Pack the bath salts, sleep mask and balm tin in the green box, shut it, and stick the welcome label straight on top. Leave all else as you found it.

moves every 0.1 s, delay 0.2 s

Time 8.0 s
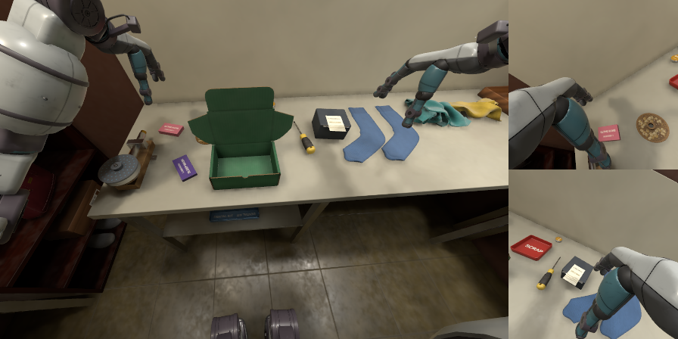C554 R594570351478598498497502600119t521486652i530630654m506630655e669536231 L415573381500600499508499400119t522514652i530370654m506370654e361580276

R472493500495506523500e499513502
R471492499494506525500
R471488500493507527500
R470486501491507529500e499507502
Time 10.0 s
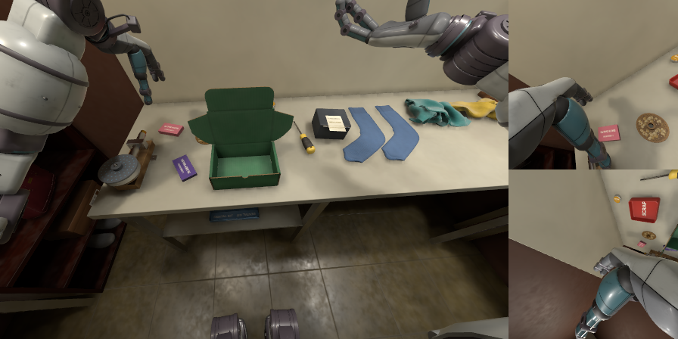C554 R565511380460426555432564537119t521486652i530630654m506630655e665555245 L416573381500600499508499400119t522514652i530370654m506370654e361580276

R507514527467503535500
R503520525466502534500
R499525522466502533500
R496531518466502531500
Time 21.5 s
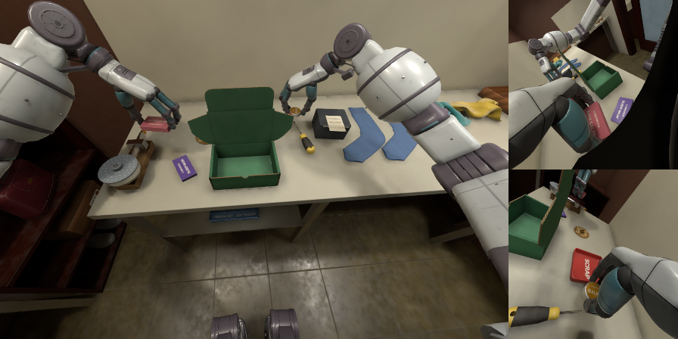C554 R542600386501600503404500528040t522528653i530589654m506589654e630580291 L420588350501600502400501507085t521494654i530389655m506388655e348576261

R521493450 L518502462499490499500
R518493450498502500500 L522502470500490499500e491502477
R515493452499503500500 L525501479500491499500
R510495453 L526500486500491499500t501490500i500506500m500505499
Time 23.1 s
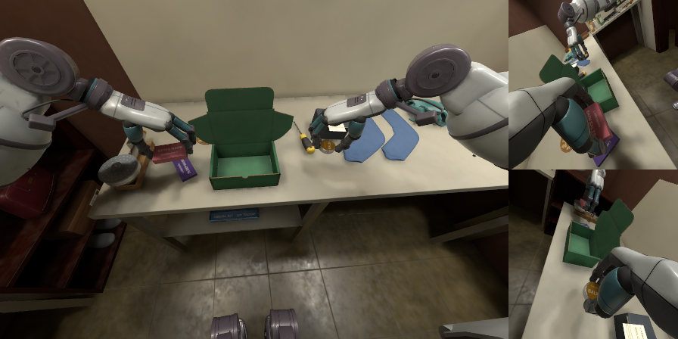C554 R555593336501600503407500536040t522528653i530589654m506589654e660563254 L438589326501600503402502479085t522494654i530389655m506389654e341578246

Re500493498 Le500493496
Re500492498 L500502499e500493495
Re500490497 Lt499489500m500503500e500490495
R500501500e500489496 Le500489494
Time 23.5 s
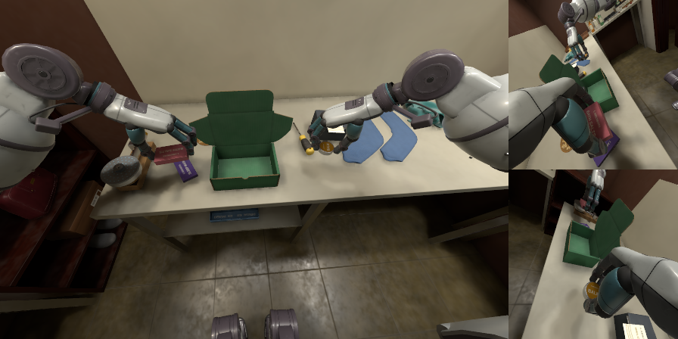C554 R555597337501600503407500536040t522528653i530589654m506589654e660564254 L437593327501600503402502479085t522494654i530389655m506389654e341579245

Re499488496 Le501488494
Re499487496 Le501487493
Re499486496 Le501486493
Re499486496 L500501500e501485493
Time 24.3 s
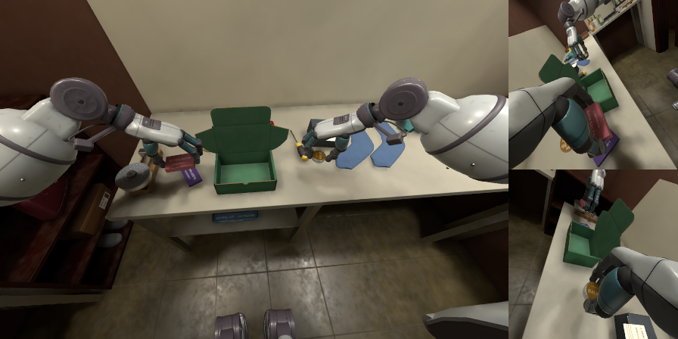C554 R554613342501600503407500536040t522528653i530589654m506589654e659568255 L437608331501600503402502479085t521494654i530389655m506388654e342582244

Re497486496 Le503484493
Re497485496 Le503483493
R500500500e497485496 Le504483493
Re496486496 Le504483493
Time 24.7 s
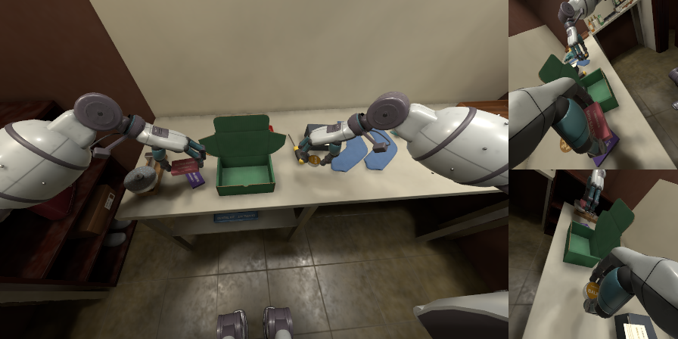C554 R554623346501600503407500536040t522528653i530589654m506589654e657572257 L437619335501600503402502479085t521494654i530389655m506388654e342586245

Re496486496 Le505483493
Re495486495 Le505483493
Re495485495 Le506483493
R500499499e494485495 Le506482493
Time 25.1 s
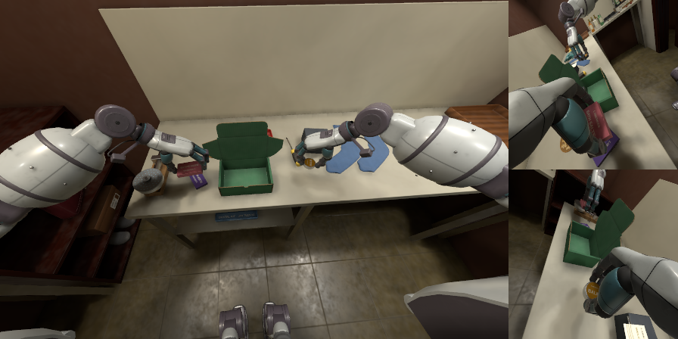C554 R553635351501600503407500536040t522528653i530589654m506589654e655577261 L436630341501600503402502479085t521494654i530389655m506388654e344589248

Re494486495 L500499500e507482493
R500500500e494489495 Le506485494
Rt502511498m500496499e495492496 Le505490496
R500500500e497495497 L501501499e504493497
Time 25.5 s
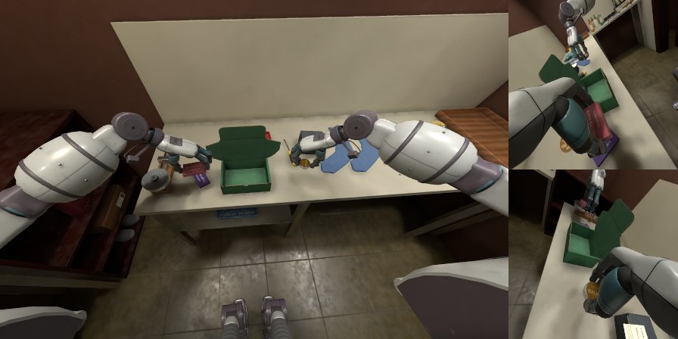C554 R553645360501600503407500536040t522528653i530589654m506589654e651583268 L435640350501600503402502479085t521494654i530389655m506388654e346593254

Re498495498 L500497501t501489500m500504499e503494498
R499497501501500500500 Le502495498
R499498500 L500498500
R500498500 L500498500501500500500
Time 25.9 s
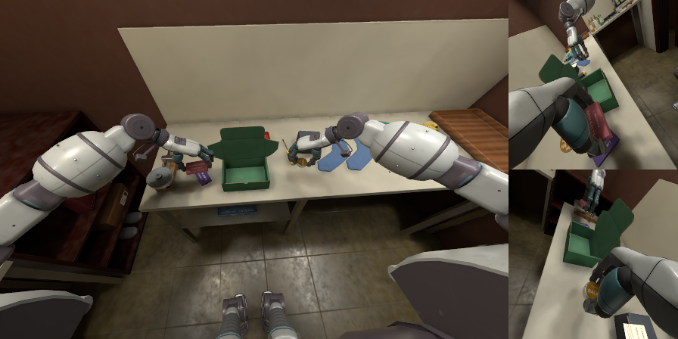C554 R552650366501600503407500536040t523528653i530589654m506588654e650585273 L435645355501600503402502479085t521494654i530389655m506388654e347595258

hold
hold
hold
hold
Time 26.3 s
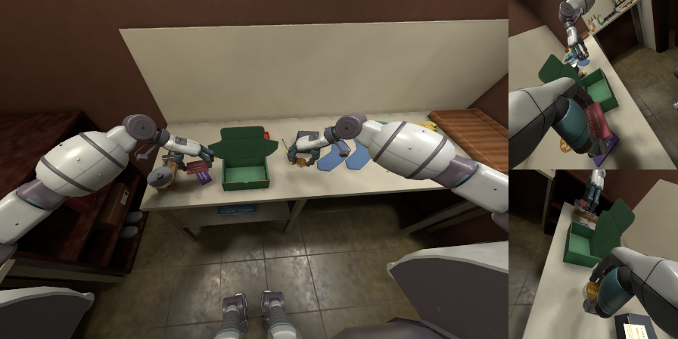C554 R552650366501600503407500536040t523528653i530589654m506588654e650585273 L435646356501600504402502479085t522494654i530389655m506388653e347595258

L511500502
Rt500511498 L524502504
L537504507
L544504508
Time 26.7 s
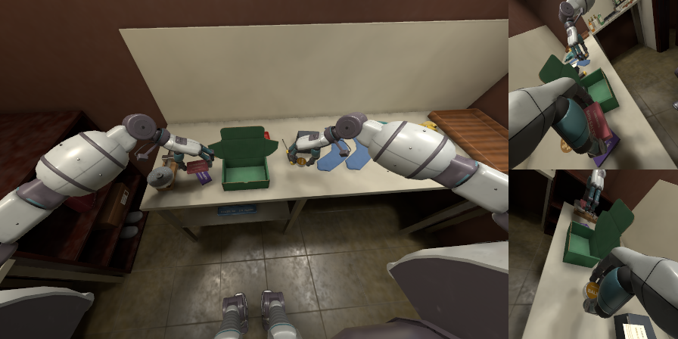C554 R552650366502600503407500536040t523528653i530589654m506588654e650585273 L440646357501600504402502479085t522494654i530389655m506388653e350598261

L549504508
L550504508
L550504508
L549506507
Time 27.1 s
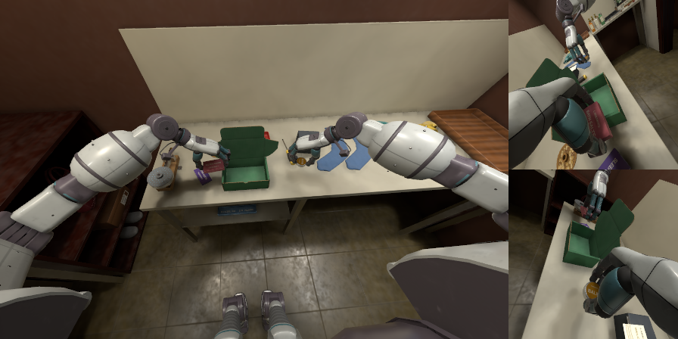C554 R552650366502600503407500536040t522528653i530589654m506588654e650585273 L460649360501600503402502479085t522494654i530389655m506388653e361605271

L544510506
L537513505
L527515503
L519518502
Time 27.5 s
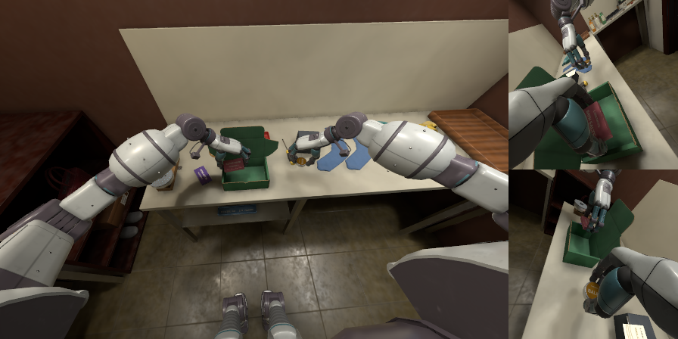C554 R552650366502600503407500536040t522528653i530589654m506588654e649585273 L479653362501600503402501479085t522494654i530389655m506388653e373611280

L512524502e511507501
L507530502
L504533502
L501535501500500500500
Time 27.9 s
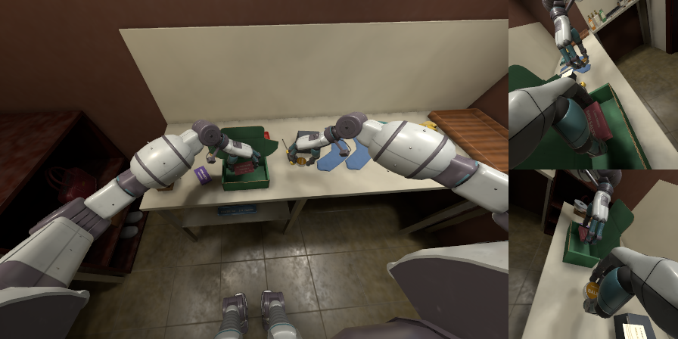C554 R552650367502600503407500536040t522528653i530589654m506588654e649585273 L485662364501600504402501479085t522494654i530389655m506388653e379615282

L499528501
L500521501t500492500i500505500m500503500
L500512500t500497500i500502500m500501500
L500503500t500501500i500499500m500499500
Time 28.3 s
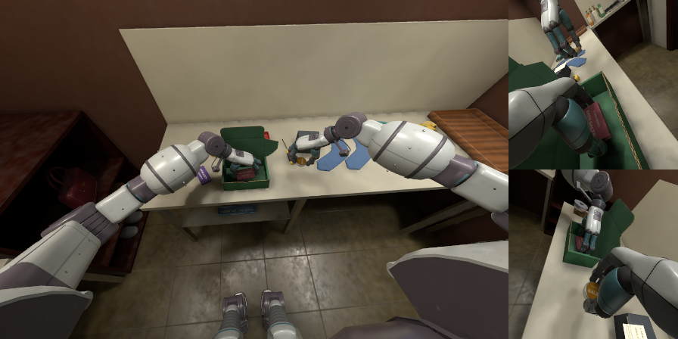C554 R552650367501600503407500536040t522528653i530589654m506588654e649585273 L486676364501600503402501479085t522494654i530389655m506388653e381620279

hold
Li500499500m500499500
Lt500501500i500499500m500499500
Lt500503500i500497500m500497500
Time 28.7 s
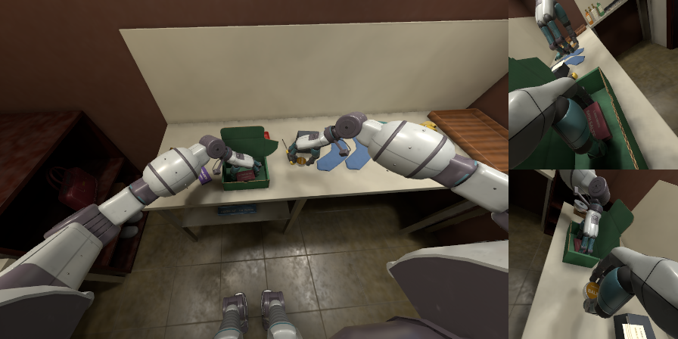C554 R552650367501600503407500536040t522528653i530589654m506588654e649585273 L486678364501600504402502479088t521496653i530387655m506387654e382620279

Lt500507500i500493500m500494500
Li500494500m500494501
Rt499511498
hold
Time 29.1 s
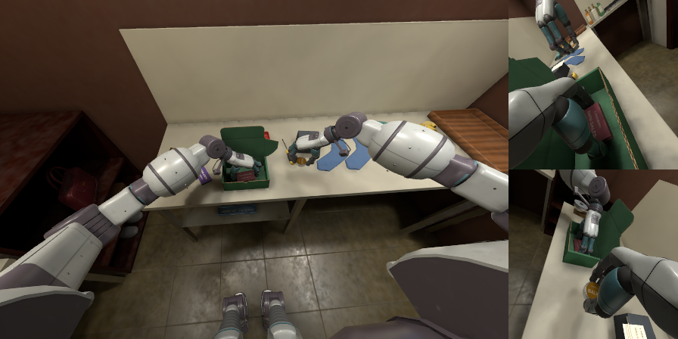C554 R552650367501600503407500536040t522528653i530589654m506588654e649585273 L486678364501600504402502479098t521501653i530382655m506383654e382620279

hold
L500487499
L500473497t500502500i500498500m500498500
L500462497t500506500i500495500m500495500
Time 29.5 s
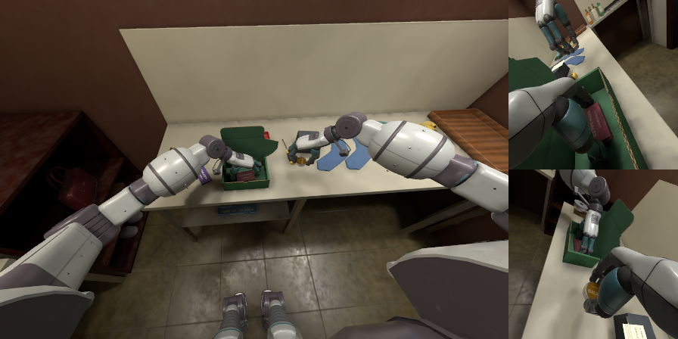C554 R552650367501600503407500536040t521528653i530588654m506588654e650586273 L486677364501600504402501479103t521503653i530381655m506380654e381620279

L501461495499502500500t500509499m500492500
L501462494499507500500t500508499i500495500m500491500
L501466493499511501500i500494499m500494500
L500477494499512501500
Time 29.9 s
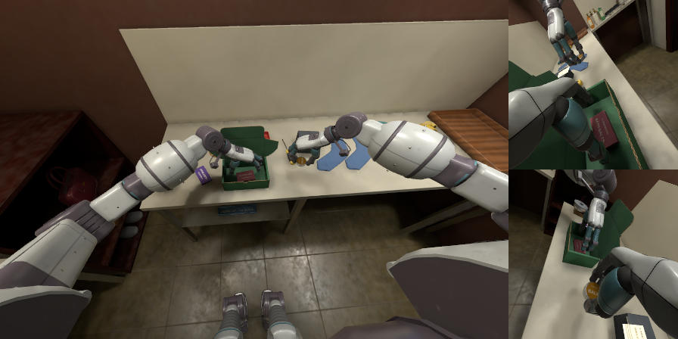C554 R552650367501600503407500536040t521528653i530588654m506588654e650585273 L486659362501600504401502483118t521512653i530375655m506372655e378614283

L500486495499511500500
L500491496499510500500
L499491497500509500500
L497493497499509500500
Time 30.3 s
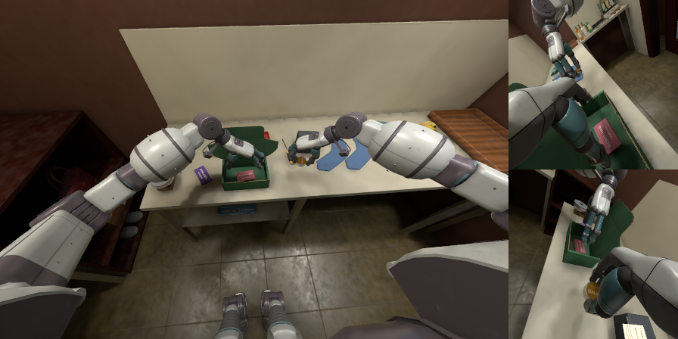C554 R552650367501600503407500536040t521528653i530588654m506588654e649586273 L486652360501600503400501498119t521513652i530371654m506370655e378610286

L494494496499509501500
Rt501511498 L488492496499512501500
L480491495499515500500
L469492495499517500500
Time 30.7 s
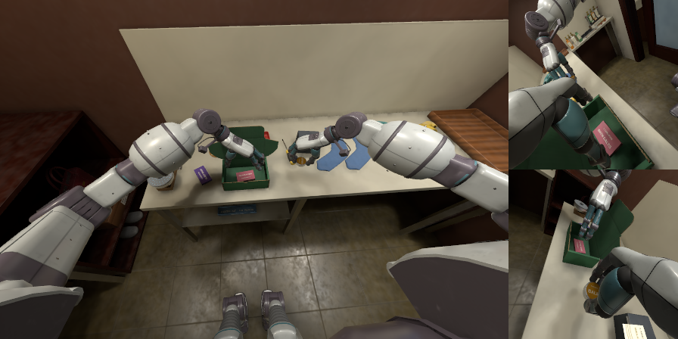C554 R552650367501600503407500536040t521528653i530588654m506588654e649585273 L483648358501600502401500515119t521513652i530371654m506370655e377608288

L458494496499518501500
L451496498499518501500
L449499501499518501500e483484497
L449503505499518501500e488485501
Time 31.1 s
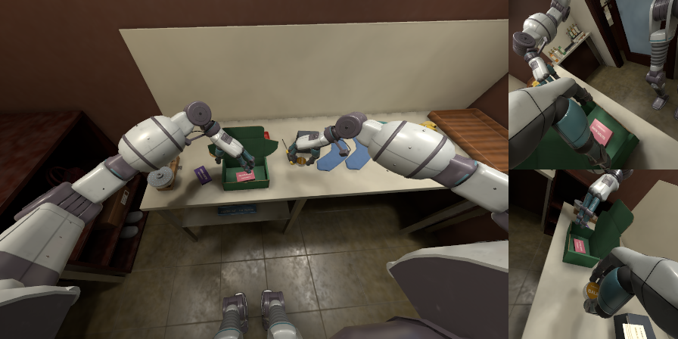C554 R552650367501600503407500536040t521528653i530588654m506588654e649585273 L470645356501600502407500537119t521513652i530371654m506370655e371603287

L453506509499519501500e494487504
L458509513499519501500
L462512516499518501500
L465515517499518501500
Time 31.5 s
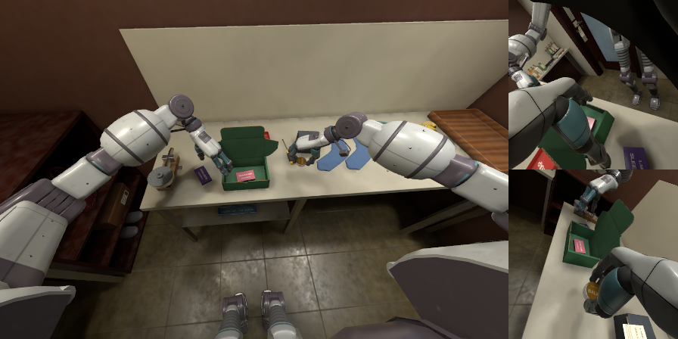C554 R552650367502600503407500536040t521528653i530588654m506588654e650585273 L447647360502600501423501564119t521514652i530371654m506370655e368597288

L468517517499517502500
L474517514499513502500
L483518509500509501500
L491520505500505501500
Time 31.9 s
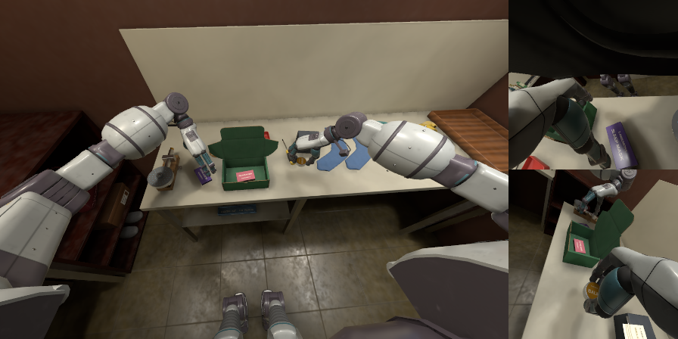C554 R552650367502600503407500536040t521528653i530588654m506588654e650585273 L434653366502600499439502579119t521514652i530371654m506370655e372595293

L496518502
L498511500
L500504500
Rt502511498
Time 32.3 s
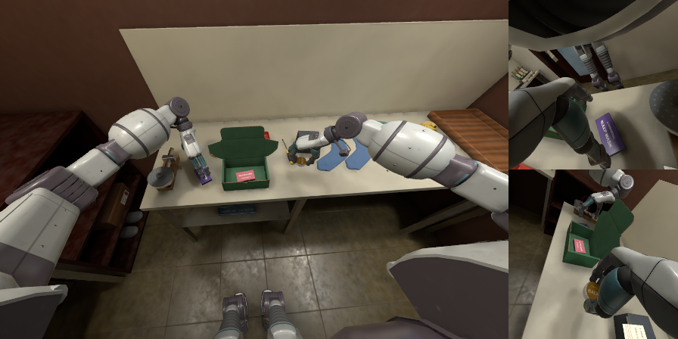C554 R552650367502600503407500536040t521528653i530588654m506588654e650585273 L431660368501600498444503583119t521514652i530371654m506370655e374597294

hold
hold
hold
hold
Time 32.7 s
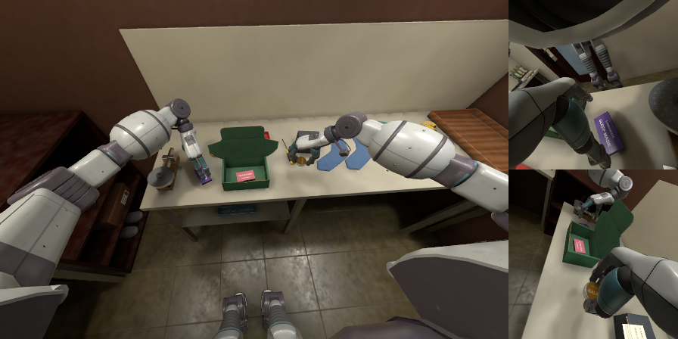C554 R552650367501600503407500536040t522528653i530588654m506588654e650585273 L431661368501600498444502583119t521514652i530371654m506370655e374597294

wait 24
Rt500511498
hold
hold
hold
hold
hold
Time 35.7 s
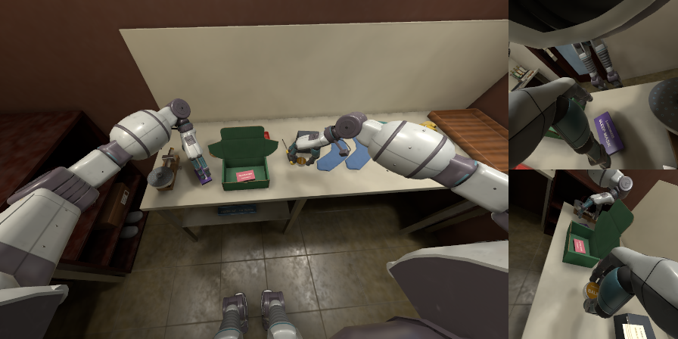C554 R552650367501600503407500536040t522528653i530588654m506588654e650585273 L431661368501600498444502583119t521514652i530371654m506370655e374597294

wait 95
L500513499500501500500
L500526499
L500532498e505509499
L500529500t500498501i500502501m500503500e505507500
L500525500
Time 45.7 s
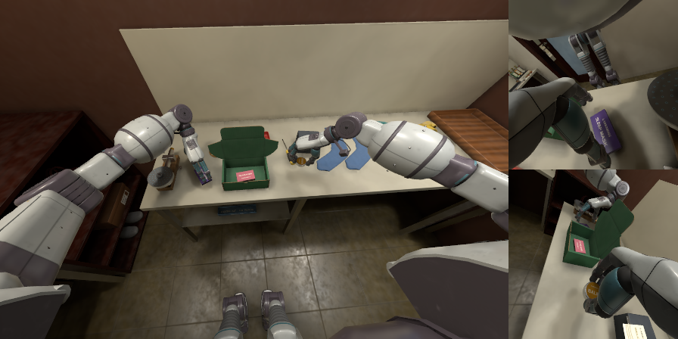C554 R552650366501600503407500536040t522528653i530588654m506588654e650585273 L431670367501600498445502584119t521514652i530371654m506370655e376600294

L501520500
L500510500
L500503500
hold
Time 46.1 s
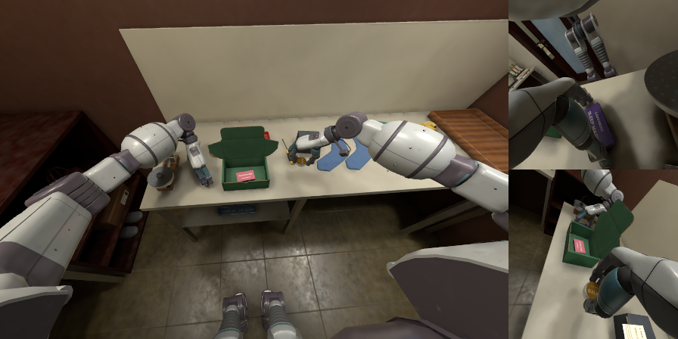C554 R552650366502600503407500536040t522528653i530588654m506588654e650585273 L431678367501600498445502584119t521512652i530373654m506372655e379602294

Lt500498500i500502500m500502500
Lt500495501i500505500m500505500
Lt500492501i500508500m500508500
Lt500490500i500509500m500510500
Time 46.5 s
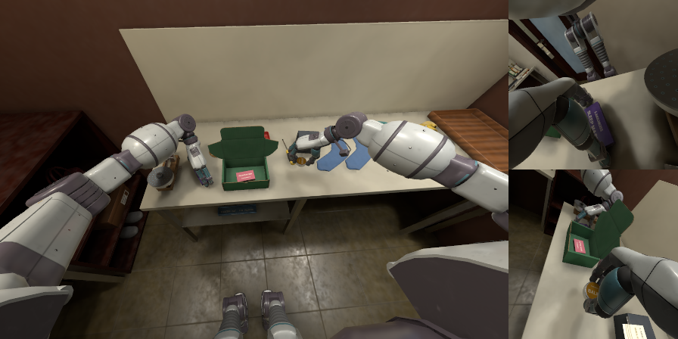C554 R552650366501600503407500536040t522528653i530588654m506588654e650585273 L431678367501600498445502584114t522509653i530376655m506374655e379602294

Lt500489500i500510500m500511500
Rt499511497i499493499m501497499 Lt500502500i500499500m500511500
Lt500497501i500502501m500499500
Lt500490502i500504501m500499500
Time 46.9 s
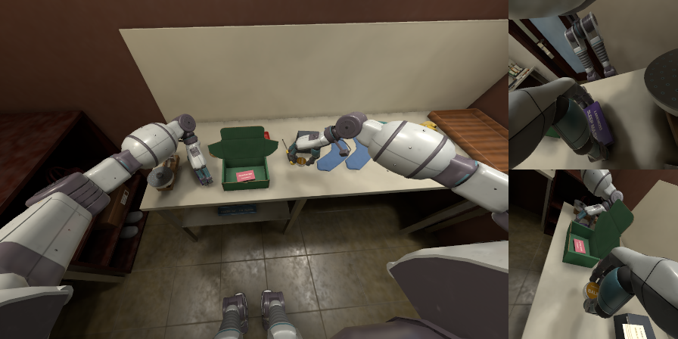C554 R552650366501600503407500536040t521529653i529589655m506588654e650585273 L431678367501600498445502584102t522506653i530382655m506385655e379602294

Lt500483502i500508501
Lt500487502m500503500
Li500508501m500504500
hold
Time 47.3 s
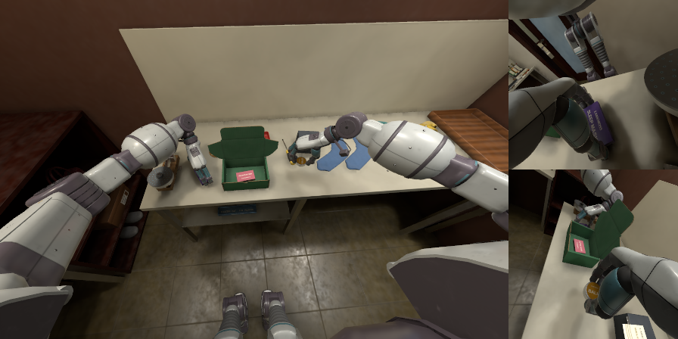C554 R552650366501600503407500536040t521529653i529589655m507589654e650585273 L431678367501600498445502584100t521502654i530382655m506381655e379602294

Rt502511498m500496499
L500498500
L500487500
L500475499500499500500
L501466498500494500500
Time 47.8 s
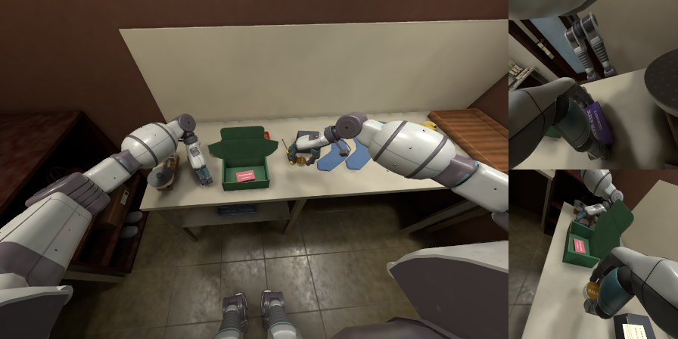C554 R552650366501600503407500536040t522529653i529589655m506589654e650585273 L431674367501600498445502583099t521502654i530382655m506382654e378602294

L503464497500490500500
L505467496500485500500e482491489
L509471494500482500500
L515473492500481500500
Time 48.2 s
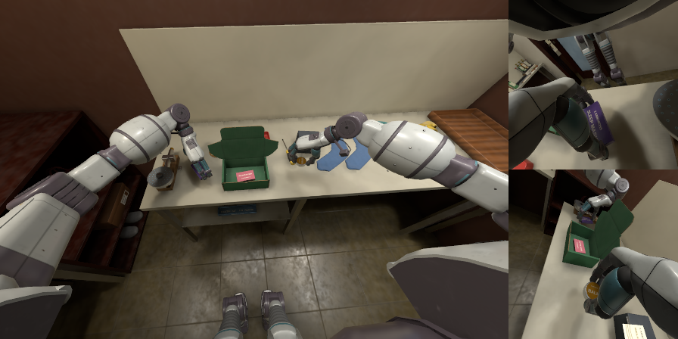C554 R552650367501600503407500536040t522529653i529589655m506589654e650585273 L432661366500600499434501575099t521502654i530382655m506382654e371598291

L523473490501482499500
L531470488501482499500
L537469486500482499500
L538474486500484499500
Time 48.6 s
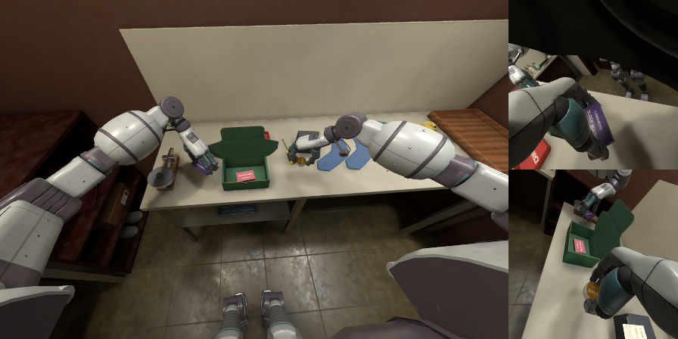C554 R552650366501600503407500536040t522529653i529589655m506589654e650585273 L442649362500600501416499554099t521502654i530382655m506382654e365597285

L537479488500485499500
L538484491501485498500
L539490494501484498500e503505500
L539500498500482499500e506508501
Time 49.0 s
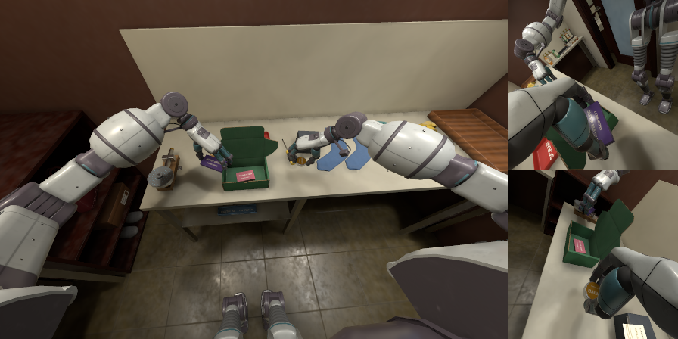C554 R552650367501600503407500536040t522529653i529589655m506589654e650585273 L460639356500600502404499529099t521502654i530382655m506382654e365599283

L538509503501481499500e510512501
L536519508501481498500
L532527511501482498500
L529532512501483499500
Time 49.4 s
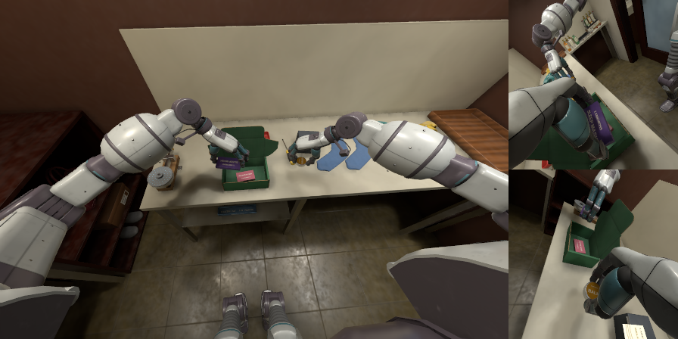C554 R552650367501600503407500536040t522529653i529589655m506589654e649585273 L474642358500600502400500505099t521502654i530382655m506382654e369603284

L525533512502485499500
L519531510502488499500
L513531507501492499500
L507533505501496500500
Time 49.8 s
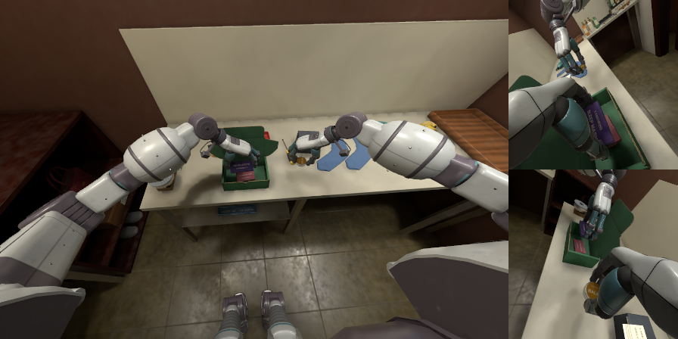C554 R552650366502600503407500536040t522529653i529589655m506589654e649585273 L484656362501600503402501482099t521502654i530382655m506382654e376611283

L502536503501498500500
L501532502
L500525501t501492501i499506501m500503500
L500513500t500497500i500502500m500501500
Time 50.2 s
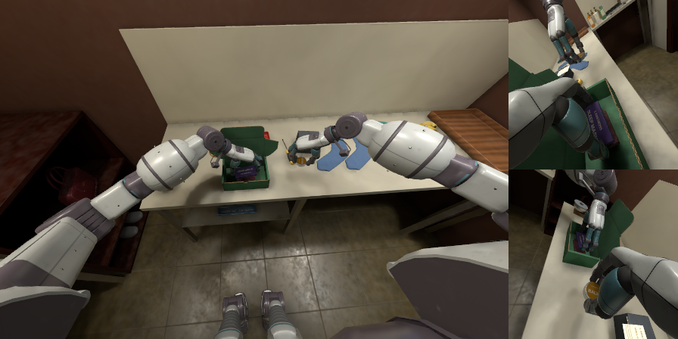C554 R552650366502600503407500536040t522529653i529589655m506589654e650585273 L487671364501600503402502478099t521502654i530382655m506382654e380617281

L499504500t500501500i500499500m500499500
L500500500
Li500499500m500499500
Lt500500501i500499500m500499500
Lt500502500i500497500m500496500
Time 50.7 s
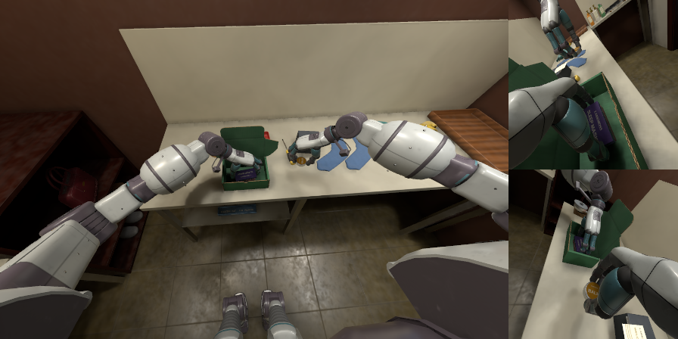C554 R552650367501600503407500536040t522529653i529589655m506589654e650585273 L486673364501600504402501478103t521504654i530381655m506381654e380618280

Lt500506499i500494500m500493500
Lm500494500
Lt500504499i500497500
hold
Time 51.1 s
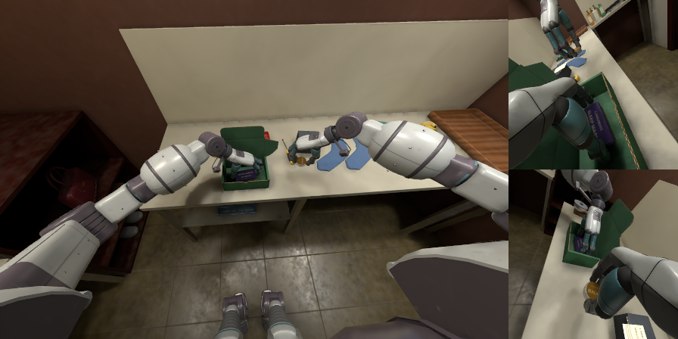C554 R552650366501600503407500536040t522529653i529589655m506589654e650585273 L486673364501600504402501478114t521509653i530375655m506374655e380618280

hold
L500488499
L500475497t500498500i500502500m500502500
L498467496500501500500t500494500i500505500m500505500
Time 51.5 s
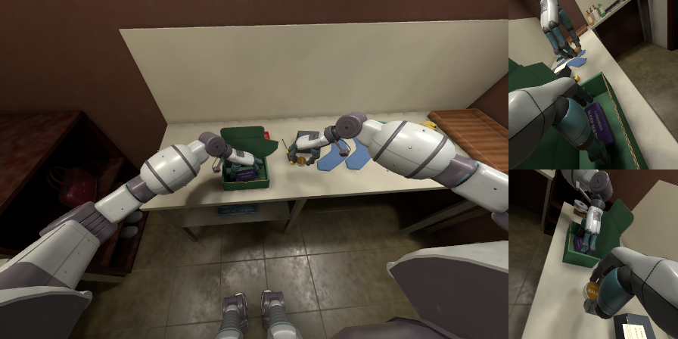C554 R552650366501600503407500536040t522529653i529589655m506589654e650585273 L486671363501600503402502478116t521510653i530374655m506374655e380618280

R498500499 L496467495500503500500t500491500i500508500m500508500
R487500498 L492469497501506500500t500490500i500509500m500510500
R474500497 L486472498502510499500t500489500i500510500m500511500
R461499495 L479474498503514499500t500489500i500510500m500511500
